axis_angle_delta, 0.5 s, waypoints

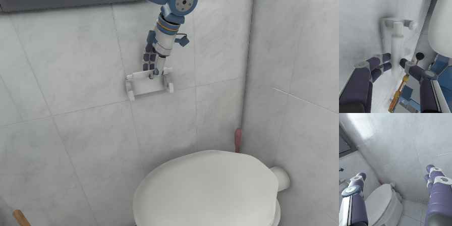R 629 -239 391, 85 53 -6, 47 -80 -38, 126, tips 0 -75 146, 12 74 147, -12 74 147. L 587 485 357, -29 47 -83, 0 -87 -50, 16, tips 0 17 145, 12 -16 146, -12 -15 146. Camera 464 -117 526, 24 85 -47, 95 -31 -9

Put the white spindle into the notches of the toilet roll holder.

right position: 0.0 0.0 0.0
left position: -0.3 0.6 -1.1; rotation: 0.07 -0.97 -0.24 0.2; gripper: 0.1; thumb: 0.0 -1.2 -0.4; index: 0.0 1.0 -0.4; middle: 0.0 0.9 -0.3
